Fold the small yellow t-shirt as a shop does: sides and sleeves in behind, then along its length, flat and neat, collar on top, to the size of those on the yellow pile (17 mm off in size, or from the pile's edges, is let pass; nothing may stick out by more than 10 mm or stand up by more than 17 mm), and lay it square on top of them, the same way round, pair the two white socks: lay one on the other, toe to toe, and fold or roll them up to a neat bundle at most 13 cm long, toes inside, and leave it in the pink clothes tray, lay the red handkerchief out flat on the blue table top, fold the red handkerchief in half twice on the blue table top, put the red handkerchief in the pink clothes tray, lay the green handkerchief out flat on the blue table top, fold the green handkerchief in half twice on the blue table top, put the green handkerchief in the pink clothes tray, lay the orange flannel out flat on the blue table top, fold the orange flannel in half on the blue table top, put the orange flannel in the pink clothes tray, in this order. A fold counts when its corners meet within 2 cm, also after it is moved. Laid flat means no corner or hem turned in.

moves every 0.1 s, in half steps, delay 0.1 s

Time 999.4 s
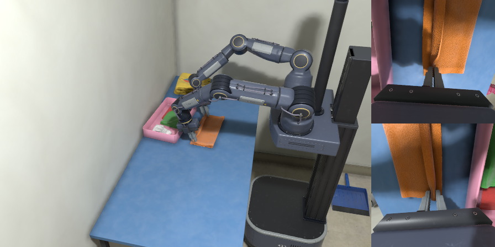C538 R525793642528595486410531531010e571693669 L506792585531595494590469470008e537689550

R491484503503500505500 L491486503502500507500
R496482501502500507511 L496482501501500509527
R499478502501500509500 L500478500502500507500
R502478501503500509500 L500478500504500508500
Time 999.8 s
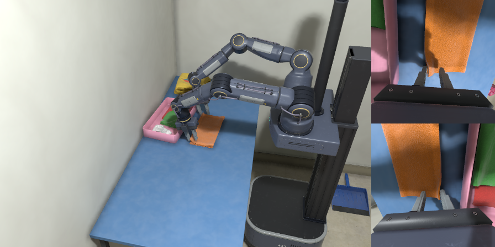C538 R523790643524596487409527531037e572689670 L504789586527596495591473470036e537684549

R502478501503500509500 L500478500503500509500
R503480497503500509505 L504478499503500509505
R505480497503500509500e509478510 L507480498503500509500
R509480497503500509500e513476513 L509480497503500509500
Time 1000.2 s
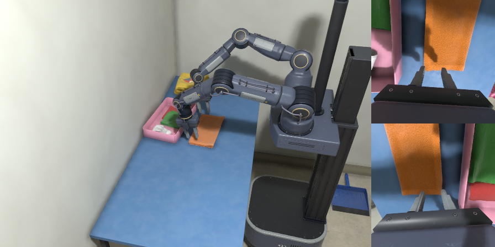C538 R523786643517598489407520532042e574683671 L504785586521598497593480469041e538677547

R511482498503500509500 L511482498503500509500
R511484498504500508503 L511484498503500509500
R511488498503500505500 L509488497
R509492497501500504500 L508492496501500504503
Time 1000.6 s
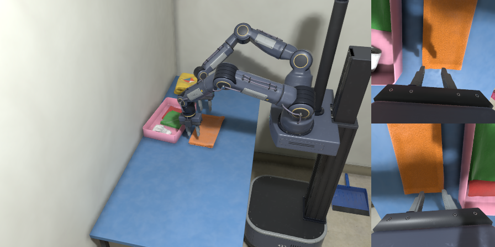C538 R525782643511599492406513532045e577677673 L506782585514599500594487469041e540671545

L507496498
hold
hold
L501498498
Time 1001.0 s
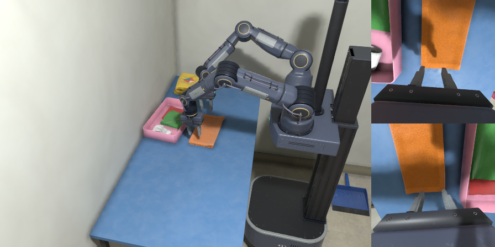C538 R525782642510599492406512532045e577676673 L506781585512599500594488468044e541670544

hold
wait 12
R496500499502500501500 L497502501
R492504499501500503500 L492506504501500503500
R485510499503498503500 L489512507501500504500
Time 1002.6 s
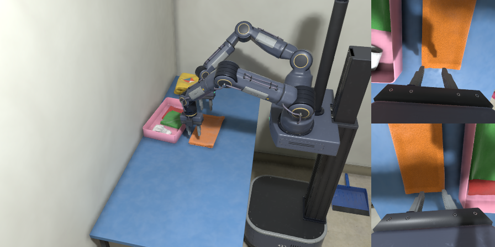C538 R524783642509599493406511532045e576677672 L505782586511599500594489468044e540671545

R480514502504498506500 L487516508500500506500
R481518500504498506500 L487520508500500506500
R487520500504500506500 L487522506500500506500
R494522500 L494526504
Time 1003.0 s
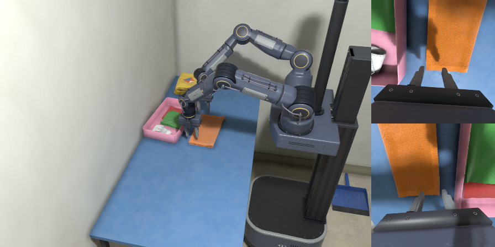C538 R520787642505600496405506532045e574680670 L502787587507600500595493468044e540674547

R498524499 L499526502
R502526501 L502526501499498502500
R502524501 L501524498
R502518501 L501518498
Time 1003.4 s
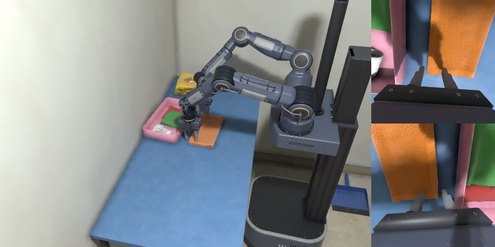C538 R520792642505600496405506531045e573683669 L502792587507600500595494469044e539678549

R502512501 L501512498
R502506501 L502504501
R503502499
L503500499
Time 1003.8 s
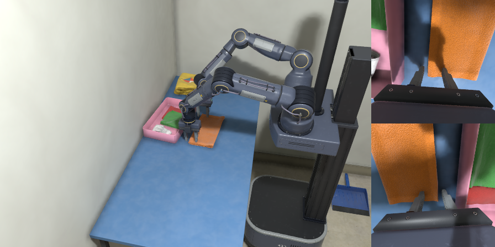C538 R520794643505600496405506532045e572685669 L502794587507600500595494469044e538679549

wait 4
R503498499
hold
hold
hold
R503500499 L502500501
R503502499 L502504501
R503504499 L503506499
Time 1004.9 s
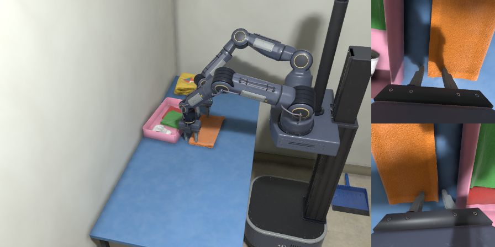C538 R520794642505600496405506531045e572685669 L502794587507600500595494469044e538680549

R502506501 L503506499
L503506499
L503506499
R503502499 L503506499
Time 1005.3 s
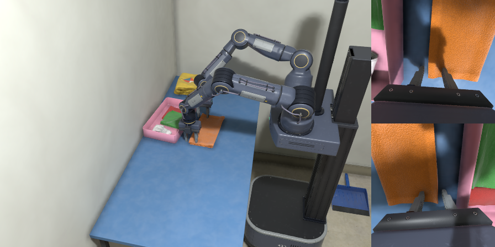C538 R520795642505600496405506531045e572685669 L502795587507600500595494469044e538680549

hold
hold
R502502501
R502504501
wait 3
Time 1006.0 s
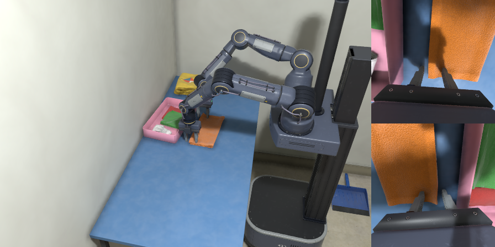C538 R520795642506600496405507532045e572686669 L502795587507600499595493469044e538681549

hold
hold
R503502499501500498500 L503506499499500497500
R503502499499500496500
R502504501 L503504499501500498500
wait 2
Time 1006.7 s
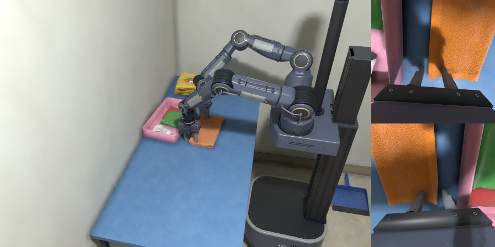C538 R520795642508600495406509531045e572687669 L502795587509600499595491469044e538682549

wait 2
R503502499500500500497 L504504499500500500497
R503504499
R504504499500500500495 L505506497500500500495
L507504498
R504504499500500500497 L507504498500500500496
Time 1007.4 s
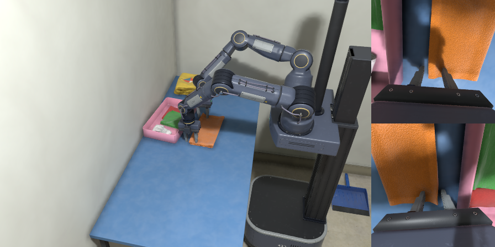C538 R521795642509600495406510531039e572687669 L502795587510600499595491469039e538682549

R507504498
R505504497500500500497 L505506497499500497497
R507504498 L507504498
R504504499500500500497 L505504497500500500497
